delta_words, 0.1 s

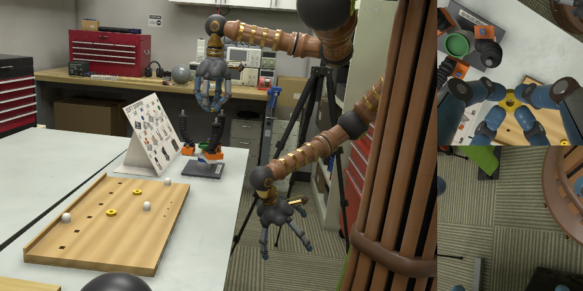R 290 691 1278, 42 85 30, -66 52 -54, 195, tips 0 -110 179, 109 0 179, 0 109 179, -109 0 179. L -9 268 1428, 0 100 0, 92 0 -38, 22, tips 0 21 178, 21 1 178, 0 -21 178, -21 0 178. Base. Camera 1311, 2 28 96, 100 -7 0

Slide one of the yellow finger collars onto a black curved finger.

R tipaway 0i500500500m500500500r500500500 L right 17 up 22 away 28 tipaway 0 close 15t500490495i485499492m500516492r515501492 B500500500
